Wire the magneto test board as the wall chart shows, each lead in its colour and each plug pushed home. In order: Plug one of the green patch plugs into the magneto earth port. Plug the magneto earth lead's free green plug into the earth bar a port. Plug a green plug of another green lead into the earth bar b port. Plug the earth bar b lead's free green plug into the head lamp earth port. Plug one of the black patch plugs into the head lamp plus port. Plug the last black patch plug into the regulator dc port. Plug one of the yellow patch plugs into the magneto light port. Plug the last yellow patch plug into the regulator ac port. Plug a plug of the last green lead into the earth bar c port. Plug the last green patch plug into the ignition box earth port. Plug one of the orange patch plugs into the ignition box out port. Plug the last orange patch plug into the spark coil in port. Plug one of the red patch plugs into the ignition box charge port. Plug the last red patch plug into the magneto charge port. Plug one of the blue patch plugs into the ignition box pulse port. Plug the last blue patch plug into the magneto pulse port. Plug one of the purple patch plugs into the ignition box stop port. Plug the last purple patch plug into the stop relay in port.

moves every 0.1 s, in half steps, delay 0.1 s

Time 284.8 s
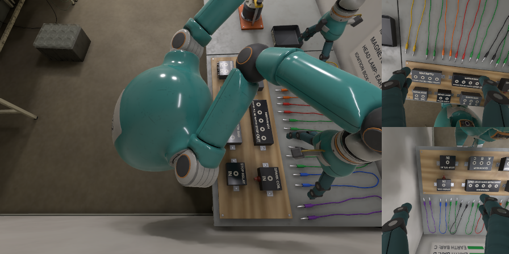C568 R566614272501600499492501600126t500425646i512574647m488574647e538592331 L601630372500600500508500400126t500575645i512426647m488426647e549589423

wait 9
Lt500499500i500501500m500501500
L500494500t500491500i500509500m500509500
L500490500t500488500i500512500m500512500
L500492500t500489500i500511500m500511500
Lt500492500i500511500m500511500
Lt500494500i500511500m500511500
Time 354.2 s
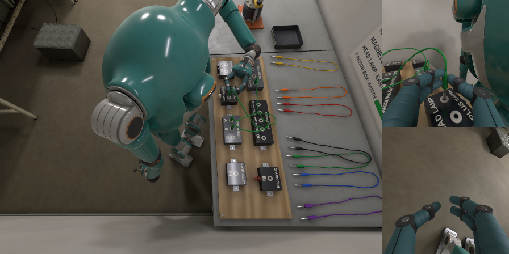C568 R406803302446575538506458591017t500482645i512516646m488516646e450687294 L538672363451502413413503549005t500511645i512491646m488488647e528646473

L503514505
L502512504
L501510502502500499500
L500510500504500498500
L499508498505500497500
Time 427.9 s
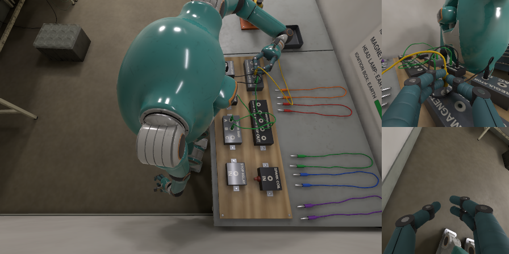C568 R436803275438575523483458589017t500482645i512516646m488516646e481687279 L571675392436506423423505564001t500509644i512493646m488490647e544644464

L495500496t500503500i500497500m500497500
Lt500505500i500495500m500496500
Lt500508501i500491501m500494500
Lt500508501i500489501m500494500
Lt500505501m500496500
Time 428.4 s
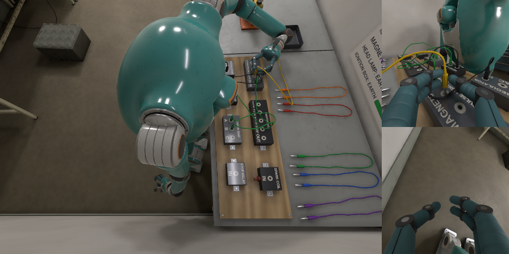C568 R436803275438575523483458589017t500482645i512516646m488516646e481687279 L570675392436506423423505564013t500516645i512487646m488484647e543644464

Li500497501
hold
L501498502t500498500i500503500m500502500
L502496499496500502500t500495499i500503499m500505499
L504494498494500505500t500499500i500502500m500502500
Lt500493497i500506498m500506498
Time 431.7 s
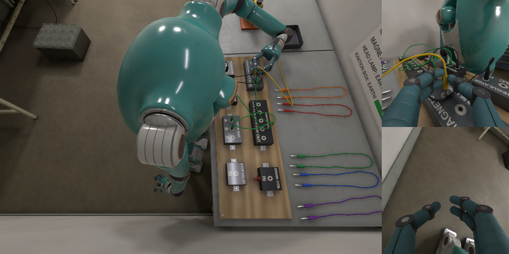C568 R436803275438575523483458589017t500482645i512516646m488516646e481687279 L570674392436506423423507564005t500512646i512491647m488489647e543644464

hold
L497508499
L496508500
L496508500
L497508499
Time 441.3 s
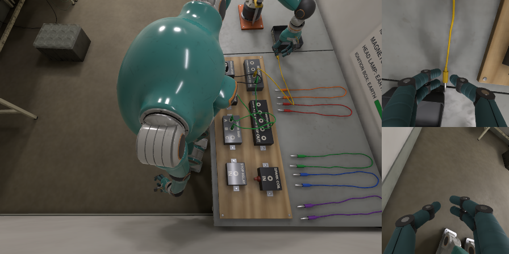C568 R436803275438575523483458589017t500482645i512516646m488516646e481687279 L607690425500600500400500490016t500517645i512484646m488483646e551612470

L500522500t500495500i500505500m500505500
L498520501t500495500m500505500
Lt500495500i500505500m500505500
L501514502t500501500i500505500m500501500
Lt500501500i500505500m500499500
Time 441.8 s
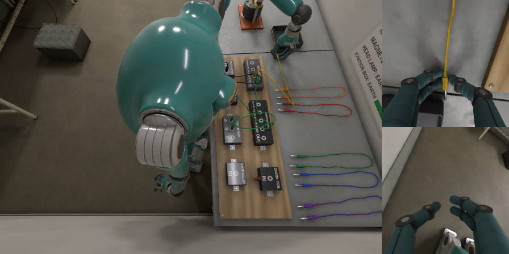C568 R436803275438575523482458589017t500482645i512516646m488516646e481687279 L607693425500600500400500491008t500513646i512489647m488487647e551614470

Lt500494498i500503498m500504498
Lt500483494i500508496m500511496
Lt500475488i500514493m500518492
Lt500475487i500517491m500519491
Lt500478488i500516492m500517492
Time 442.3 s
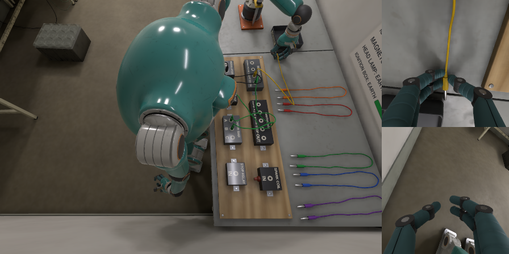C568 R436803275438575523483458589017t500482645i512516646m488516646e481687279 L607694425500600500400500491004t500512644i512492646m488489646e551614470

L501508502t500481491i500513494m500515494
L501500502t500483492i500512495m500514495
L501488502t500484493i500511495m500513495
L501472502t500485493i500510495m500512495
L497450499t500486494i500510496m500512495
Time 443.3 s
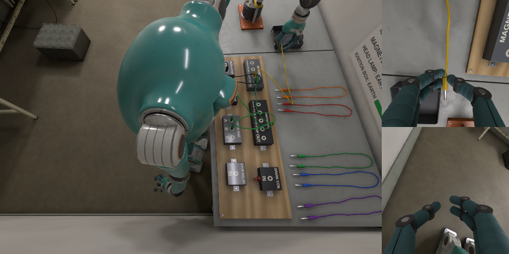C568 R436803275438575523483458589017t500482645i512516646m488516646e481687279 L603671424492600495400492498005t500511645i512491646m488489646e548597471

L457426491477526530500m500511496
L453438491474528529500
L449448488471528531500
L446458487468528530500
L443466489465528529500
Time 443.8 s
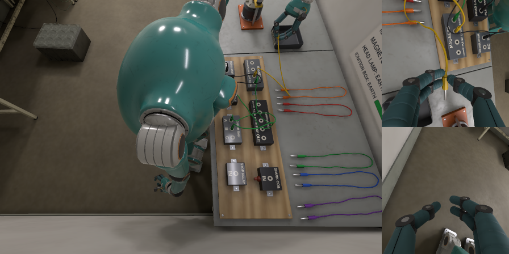C568 R436803275438575523483458589017t500482645i512516646m488516646e481687279 L590653421464591478409470528005t500511645i512491646m488488647e546591471

L441472490465528529500
L440480488463526528500
L439488486460524527500
L437496487457522526500
L436502485456522525500
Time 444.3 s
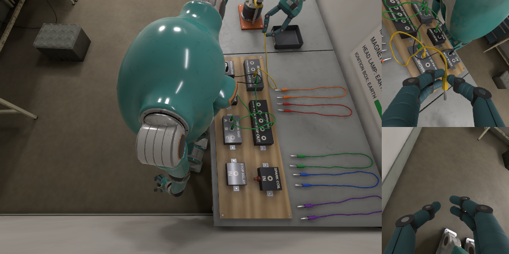C568 R436803275438575523483458589017t500482645i512516646m488516646e481687279 L573647418436567463428465560005t500511645i512491646m488488647e544591472

L435508486455520523500
L435514486454516524500
L435522486454514524500
L436530485455512521500
L436540485455508518500
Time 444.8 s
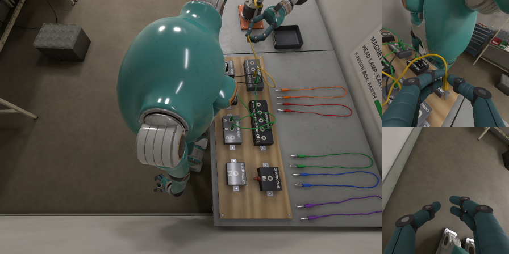C568 R436803275438575523483458589017t500482645i512516646m488516646e481687279 L554649414418533453446483582005t500511645i512491646m488488647e542602475

L439546486460506518500
L450550490467504515500
L460550491474502511500
L470544493483502506500
L478534496
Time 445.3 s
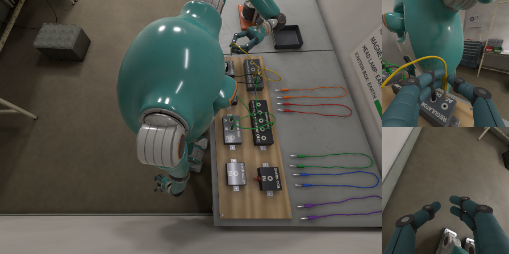C568 R436803275438575523483458589017t500482645i512516646m488516646e481687279 L540661410414505450450503587005t500511645i512491646m488488647e537622475

L488520499498500501500
L497508499
hold
hold
L505516502
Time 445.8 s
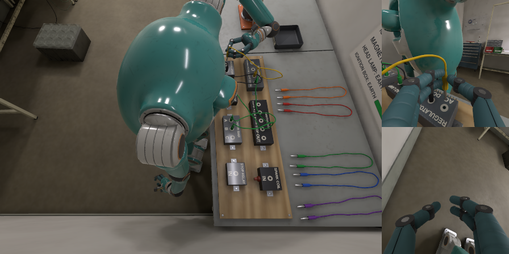C568 R436803275438575523483458589017t500482645i512516646m488516646e481687279 L538665410413503450450504587005t500511645i512491646m488488647e536624475

L508530503
L502528499
L495520496
L493514495
L494512496
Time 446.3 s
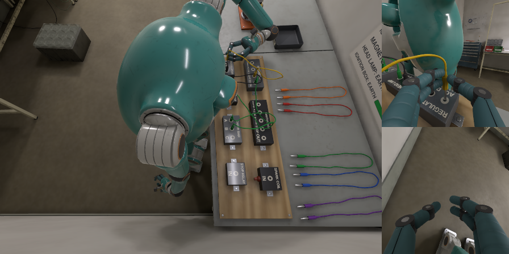C568 R436803275438575523483458589017t500482645i512516646m488516646e481687279 L539671410413503450450504587005t500511645i512491646m488488647e536629473

L498514501
L504516503
L505514502
L503510501499498498500
L500508500501498497500
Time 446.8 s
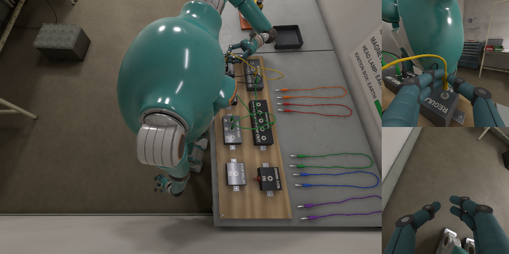C568 R436803275438575523483458589017t500482645i512516646m488516646e481687279 L539674410414503450450505587005t500511645i512491646m488489647e536632473

L498506501503500496500
L498504501
L497502499503500496500
hold
hold
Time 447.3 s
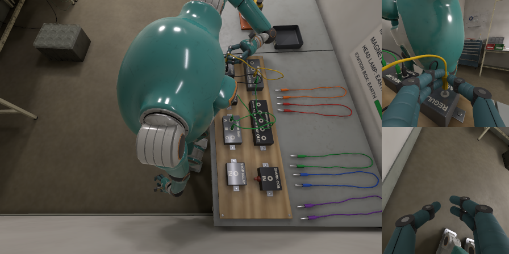C568 R436803275438575523483458589017t500482645i512516646m488516646e481687279 L538675410414506450450505586005t500511645i512491646m488488647e535631473

hold
Lt500489495i500508497m500509496
Lt500495498i500502499m500504498
Lt500502500i500496500m500499499
Lt500504501i500494501m500497500
Lt500505501m500497500
hold
L500496500503500496500t500501500i500499500m500499500
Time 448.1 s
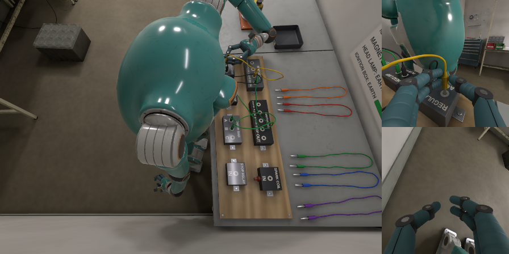C568 R436803275438575523483458589017t500482645i512516646m488516646e481687279 L538675410414506450450504586012t500515645i512486647m488486647e535631473

L498490501508500489500
L497490499510500488500t500495500i500506500m500505500
L497498499i500505500
L498502501502500499500t500495500i500505500m500505500
L501504502t500500499i500506500m500500499
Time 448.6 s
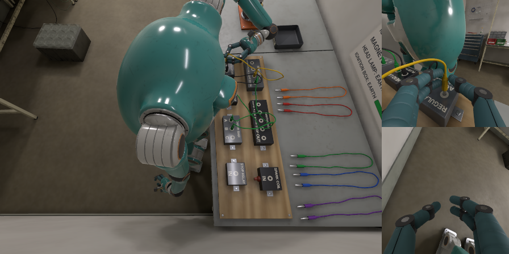C568 R436803275438575523483458589017t500482645i512516646m488516646e481687279 L538674410415514450450503587008t500513646i512489647m488487647e535626475

Lt500493497i500505498m500507497
Lt500479489i500516492m500518492
L500504500t500467481i500525486m500527487
L500506500t500465477i500528484m500529485
L500510500
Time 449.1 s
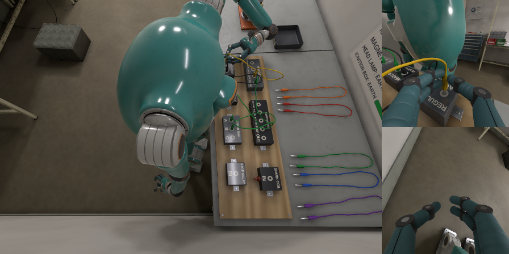C568 R436803275438575523483458589017t500482645i512516646m488516646e481687279 L538675410415514450450503587004t500511645i512491647m488488646e535627474

L500512500
L498516501
L497520499
L497520499
L498516501
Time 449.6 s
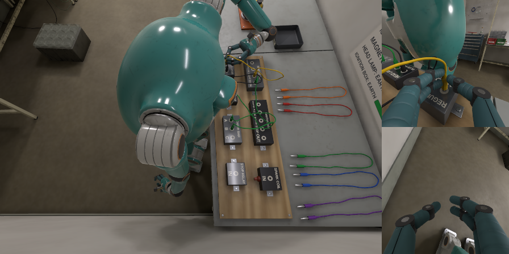C568 R436803275438575523483458589017t500482645i512516646m488516646e481687279 L538677410415514450450503587003t500510644i512491647m488488646e535630474

L498514501
L498514501
hold
hold
L498506501t500470481i500525486m500526487
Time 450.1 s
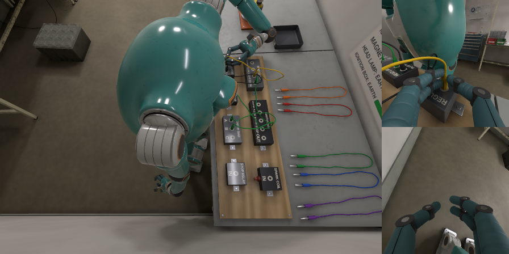C568 R436803275438575523483458589017t500482645i512516646m488516646e481687279 L538678410414513450450503587003t500510644i512491647m488488646e535631473

L498500501t500483491i500513493m500515493
L504498503t500500499i500498498m500501499
L511496508t500507501i500493500m500496500
L523486515t500508501i500493500m500496500
L534474518m500496500
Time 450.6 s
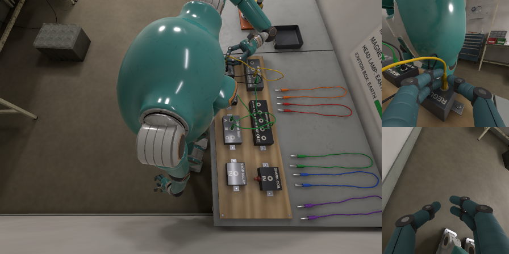C568 R436803275438575523483458589017t500482645i512516646m488516646e481687279 L539678410415514450450503586008t500512644i512488646m488487646e535630474

L538454521t500502500i500498500m500498500e521462503
L535434520e517448507
L521416514t500499500
L504408503500500500500
L487414493
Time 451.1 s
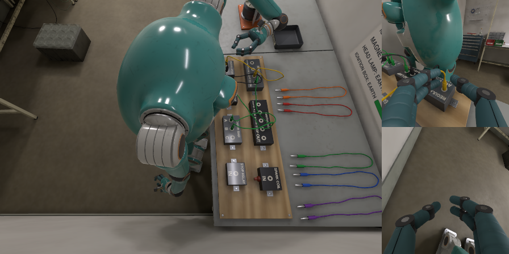C568 R436803275438575523483458589017t500482645i512516646m488516646e481687279 L547661416415515450450503587017t500517645i512483646m488483646e539614476

L473430487
L465456484
L466476482
L478492489
hold
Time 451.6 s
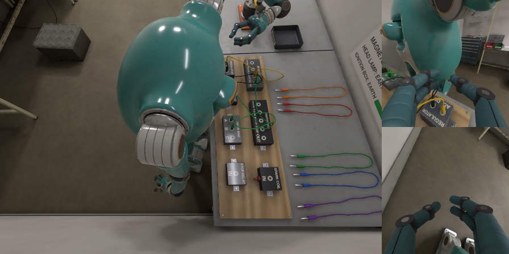C568 R436803275438575523483458589017t500482645i512516646m488516646e481687279 L540647412415515450450503587017t500517645i512483646m488483646e538598476

L500500500
L500500500
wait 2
L502502499501498502500
L504504495504498503500
L507506492505498502500
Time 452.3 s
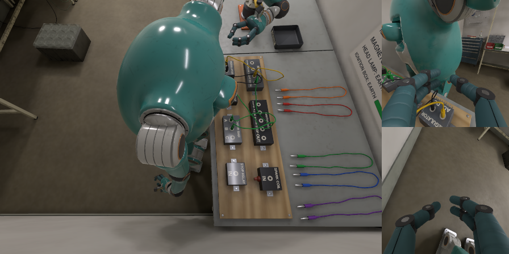C568 R436803275438575523483458589017t500482645i512516646m488516646e481687279 L540648411415514449449502586017t500517645i512483646m488483646e538599476

L511506490508496503500
L512508487509494504500e506510499
Re496498497 L513510486509494504500e508514498
L516512483510492506500e508520498
L520512478513492507500e510524497
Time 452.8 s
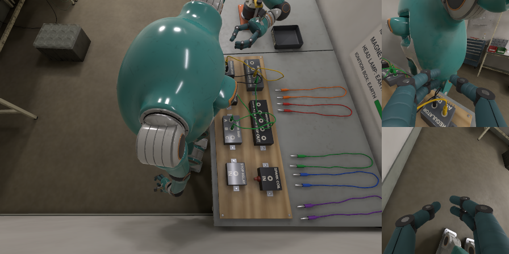C568 R436803275438575523483458589017t500482645i512516646m488516646e481687279 L542649409416515448446495584017t500517645i512483646m488483646e539602476

L522514473515492508500e513528495
Re495498496 L523514470516492510500e517528494
L524514468518492513500e521532489
L526512462518492513500e523532488
L527514457521492514500e527530486
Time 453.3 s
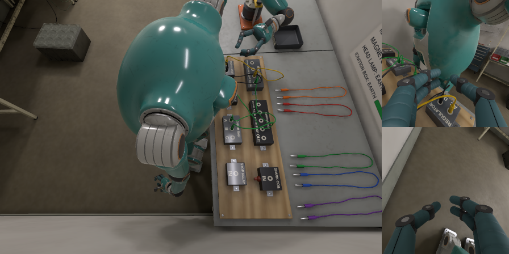C568 R436803275438575523482458589017t500482645i512516646m488516646e480687278 L549653400419515444442476577017t500517645i512483646m488483646e544612473

Re501502502 L530512453522492516500e533530481
L532510448523494518500e537530476
L531508442524494517500e542530472
Re501500502 L529508438527496518500e546528467
L529506434530496519500e550522461
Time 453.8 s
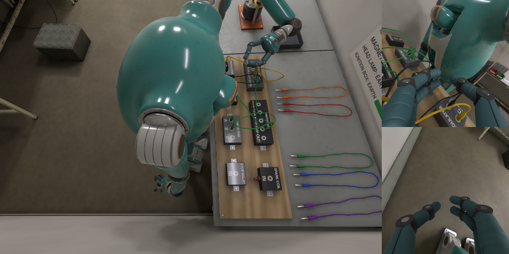C568 R436803275438575523483458589017t500482645i512516646m488516646e481687279 L557656386419515443444451566017t500517645i512483646m488483646e555620466

Re498498496 L527502430531498518500e554516457
L525500426533500517500e558512450
L523498423538500517500e560506447
L521496422539500516500e560496442
L515496420543500514500e559490436
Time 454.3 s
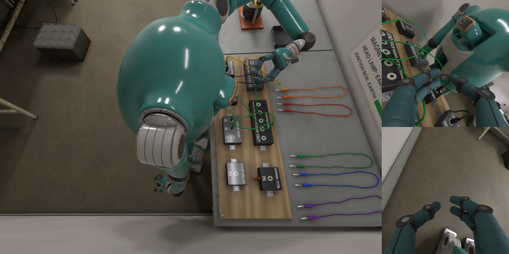C568 R436803275438575523482458589017t500482645i512516646m488516646e481687279 L563656368417518447453427549017t500517645i512483646m488483646e568623455

L514492421544500511500e558480432
L509492421547500508500e556472429
L508492424549498504500e554464425
L507490427550496501500e549454425
L505492430552494500500e543448422
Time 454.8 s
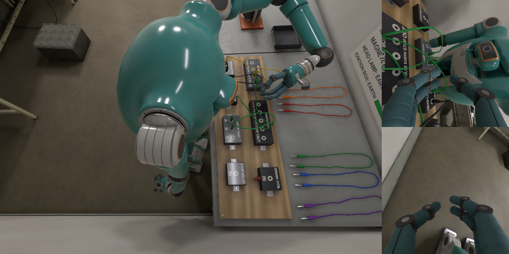C568 R436803275438575523483458589017t500482645i512516646m488516646e481687279 L567655345414533460461408509017t500517645i512483646m488483646e586615432

L506494432554492495500e538440420
L506492436554490491500e530434422
L507494443552486487500e522432424
L510492450548484484500e512426427
Re497500499 L514494452549480482500e506422428
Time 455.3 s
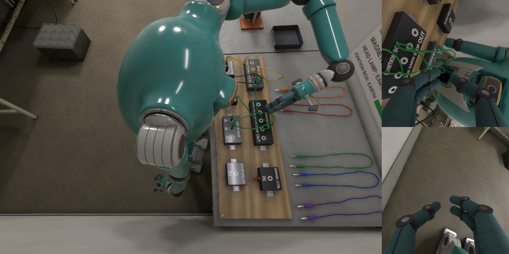C568 R436803275438575523483458589017t500482645i512516646m488516646e481687279 L568654330420553473457417465017t500517645i512483646m488483646e593601414

L517492458547478478500e499422428
L521492462544476475500e492422432
L526488467538474474500e484422438
L527486470537472472500e478424439
L531482473533470472500e474428444
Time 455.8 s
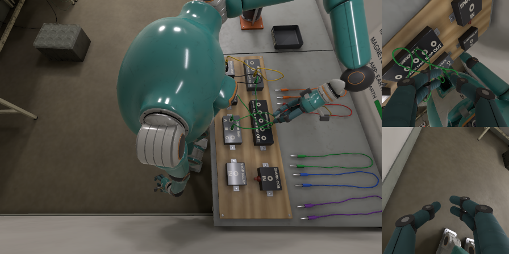C568 R436803275438575523483458589017t500482645i512516646m488516646e481687279 L573652319437577485455449427017t500517645i512483646m488483646e592580395

L533480476528470472500e469430448
L535478480525470469500e466434455
L534476483523470470500e463438458
L535472485517472471500e462444461
L536470486515474472500e462448465
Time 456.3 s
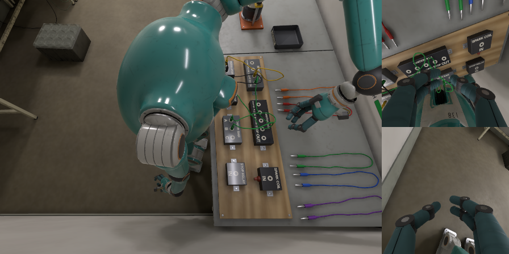C568 R436803275438575523482458589017t500482645i512516646m488516646e481687279 L583647313464593494469482407017t500517645i512483646m488483646e583562382

L534468487511476474500e462454470
L530472489509478478500e464460473
Re504500503 L528472493507478478500
L524472494505482479500
L520476494504484482500
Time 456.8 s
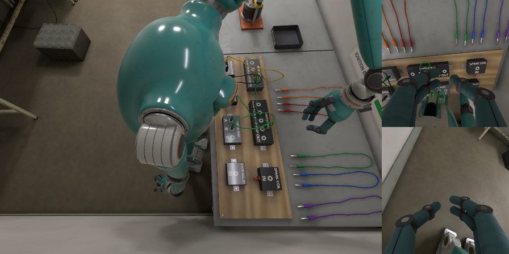C568 R436803275438575523483458589017t500482645i512516646m488516646e480687279 L593639310489599499491498400017t500517645i512483646m488483646e572549373

L518478495502488486500
L513484495502490490500
L508490498501494493500e486488489
L504494500500496496500
hold
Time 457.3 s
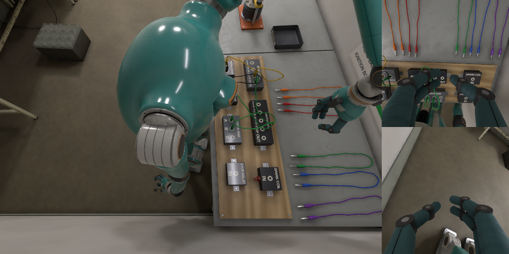C568 R436803275438575523483458589017t500482645i512516646m488516646e480687278 L597635309499600500500500400017t500517645i512483646m488483646e569546371

hold
hold
hold
L517504480500504500500e520528487
L536514461500506500500e541558479
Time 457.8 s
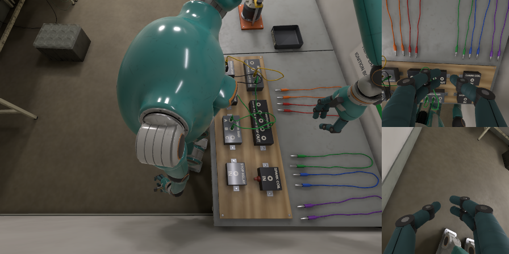C568 R436803275438575523483458589017t500482645i512516646m488516646e480686278 L597634309500600500500500400017t500517645i512483646m488483646e570547371

L550540452500508500500e543578465
L551560449500510500500
L541584457500512500500
L532600466499512498500
L522610477499510498500
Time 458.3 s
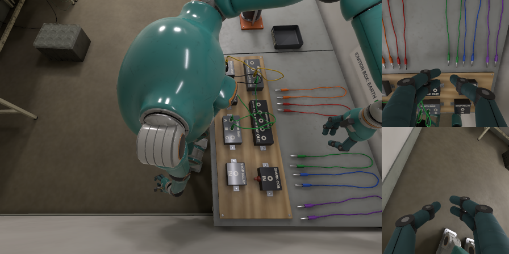C568 R436803275438575523483458589017t500482645i512516646m488516646e481687279 L608647297499600500492500400017t500517645i512483646m488483646e577565361

L515612486499508498500e510576468
L509604491499506498500e506568472
L505592493499504498500e503562480
L503574496
L503556501500502500500
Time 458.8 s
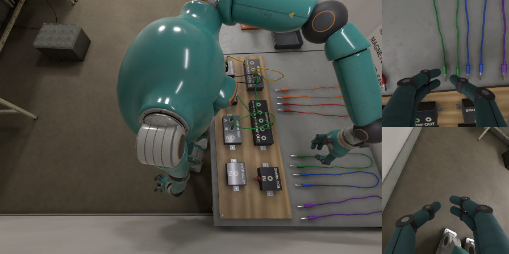C568 R436803275438575523483458589017t500482645i512516646m488516646e480687279 L612677293500600500485500401017t500517645i512483646m488483646e580588353

L501530502
hold
hold
hold
L496514502500492500500
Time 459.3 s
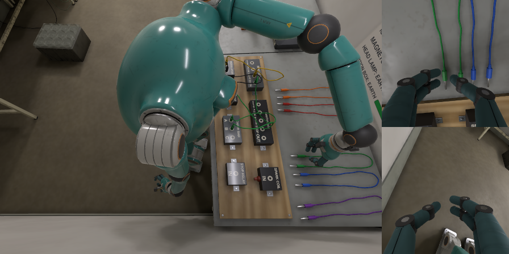C568 R436803275438575523483458589017t500482645i512516646m488516646e481687279 L612683293500600500485500401017t500517645i512483646m488483646e580591353

L493530504502484499500
L490536503502482499500
L494534501499484498500
L496530502499490498500
L499528503t500496500i500504500m500504500
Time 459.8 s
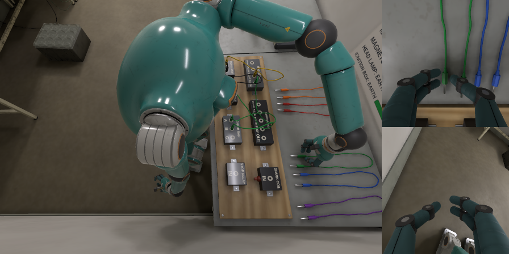C568 R436803275438575523483458589017t500482645i512516646m488516646e480687279 L611690293501600500497500400017t500517645i512483646m488483646e580595352

L500522500t500495500
L502518499i500504500m500505500
L500512500t500496500i500505500m500505500
Lt500501500m500499500
Li500505500m500499500
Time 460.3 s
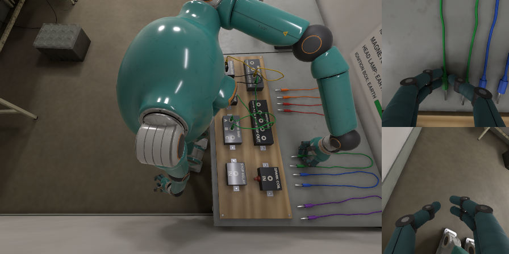C568 R436803275438575523483458589017t500482645i512516646m488516646e480687279 L611694293501600500498500400008t500513645i512488647m488487647e580598351

Lt500495498i500503499m500504499
Lt500485494i500509496m500511496
Lt500477489i500516493m500517493
Lt500478489i500517492m500518493
L500506500t500482491i500514494m500515494
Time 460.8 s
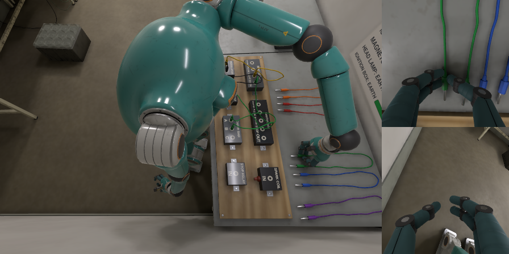C568 R436803275438575523483458589017t500482645i512516646m488516646e480687279 L611694294501600500498500400005t500511644i512490646m488488646e580598351

L498500501t500484492i500513494m500514495
L498488501t500485493i500512495m500513495e497484499
L497472499t500486493i500511495m500512495e497472499
L497446499t500487494m500512496e501456506
L492434502499504503500i500510496m500511496e502446513
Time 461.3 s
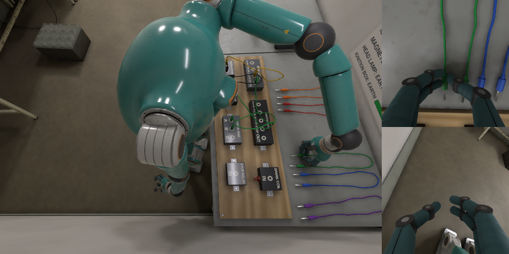C568 R436803275438575523483458589017t500482645i512516646m488516646e480687279 L610690294501600500498500400004t500510644i512490646m488487646e580592352

L488420504500516509500
L480418506499530516500t500488495
L474422506497540520500
L471430508496546522500
L469440509493550526500
